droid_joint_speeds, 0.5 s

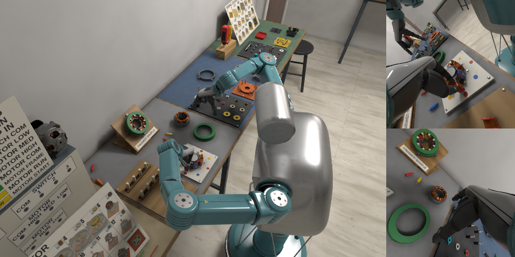R joints 132 74 -99 137 71 -88 77, 468 -299 124, 0 0 -100, 97 -26 0, 72, tips 16 -12 123, 15 106 124, 6 43 74. L joints 118 29 -104 100 127 -53 -48, 472 19 55, 0 0 -100, 26 96 0, 2, tips 15 -36 124, 16 -60 126, 7 -45 62. Torso joints 167. Base. Camera 245 750 1062, 18 -68 -71, -97 -26 0

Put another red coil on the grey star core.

[0.00, 0.00, 0.00, 0.00, 0.00, 0.00, 0.00, 0.25, 0.000, 0.000, 0.000, 0.000, 0.000, 0.000, 0.000, 0.000, 0.000, 0.08, 0.19, -0.18, 0.35, -0.31, 0.57, 0.66, 1.00, 0.000, 0.000, 0.000, 0.000, 0.000, 0.000, 0.000, 0.000, 0.000, 0.000, 0.000, 0.000, 0.000]
